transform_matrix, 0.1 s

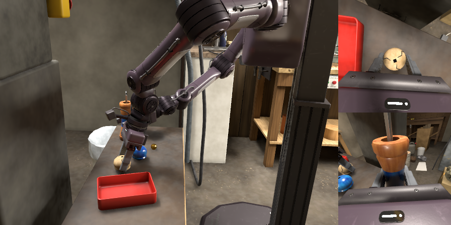R 552 168 793, 62 76 -17, 77 -63 0, 40. L 457 381 747, 29 18 -94, 53 -85 0, 53. Base. Camera 101 1129 1195, 25 -91 -32, -96 -28 3
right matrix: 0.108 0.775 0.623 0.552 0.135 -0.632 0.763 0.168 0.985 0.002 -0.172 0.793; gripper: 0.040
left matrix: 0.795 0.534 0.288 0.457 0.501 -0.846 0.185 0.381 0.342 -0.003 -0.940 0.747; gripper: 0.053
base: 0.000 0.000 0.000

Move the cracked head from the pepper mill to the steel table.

right matrix: 0.106 0.774 0.624 0.552 0.133 -0.633 0.762 0.168 0.985 0.002 -0.171 0.794; gripper: 0.030
left matrix: 0.795 0.534 0.287 0.457 0.501 -0.846 0.185 0.381 0.342 -0.003 -0.940 0.747; gripper: 0.067
